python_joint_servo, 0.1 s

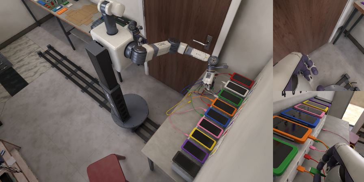R joints 69 3 93 67 -117 -74 121, 406 -651 919, 1 -39 -92, -99 -10 3, 3, tips 18 31 106, 19 55 108, 7 45 65, -10 42 57, -22 41 52. L joints 15 27 -27 126 52 -96 54, 365 64 946, -51 -44 -74, -86 21 46, 14, tips 17 -26 106, 17 -67 108, 7 -43 74, -10 -40 66, -21 -39 60. Torso joints 769. Base. Camera -452 -865 2104, 31 45 -84, 72 -69 -10
right.servo_j([1.210, 0.044, 1.623, 1.161, -2.037, -1.283, 2.114])
right.gripper.move(0.003)
right.move_thumb(0.018, 0.031, 0.106)
right.move_index(0.019, 0.055, 0.108)
right.move_middle(0.007, 0.045, 0.065)
right.move_ring(-0.010, 0.042, 0.057)
right.move_little(-0.022, 0.041, 0.052)
left.servo_j([0.254, 0.473, -0.473, 2.201, 0.903, -1.677, 0.945])
left.gripper.move(0.014)
left.move_thumb(0.017, -0.026, 0.106)
left.move_index(0.017, -0.067, 0.108)
left.move_middle(0.007, -0.043, 0.074)
left.move_ring(-0.010, -0.040, 0.066)
left.move_little(-0.021, -0.039, 0.060)
torso.move(0.769)
base.move(0.000, 0.000, 0.000)

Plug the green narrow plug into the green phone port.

right.servo_j([1.215, 0.144, 1.615, 1.042, -2.034, -1.319, 2.108])
right.gripper.move(0.001)
right.move_thumb(0.017, 0.033, 0.105)
right.move_index(0.020, 0.050, 0.105)
right.move_little(-0.021, 0.041, 0.052)
left.gripper.move(0.015)
left.move_thumb(0.017, -0.026, 0.107)
left.move_middle(0.007, -0.043, 0.075)
left.move_little(-0.021, -0.039, 0.059)
